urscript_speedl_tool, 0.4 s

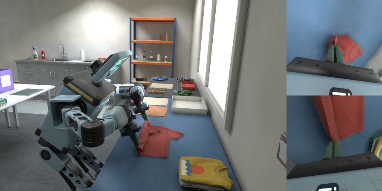R -28 599 1107, 40 91 -7, 90 -41 -16, 4. L 32 599 1476, 41 91 -6, 90 -41 -15, 4. Base. Camera 662, 0 27 96, 100 -2 0

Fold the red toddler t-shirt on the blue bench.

speedl(in_tool([-0.002, -0.089, 0.051, 0.07, -0.01, 0.00]), a=5) # right
rq_move(241) # right
speedl(in_tool([0.000, -0.087, 0.050, 0.07, 0.00, 0.00]), a=5) # left
rq_move(255) # left
set_base([0.000, 0.000, 0.000])
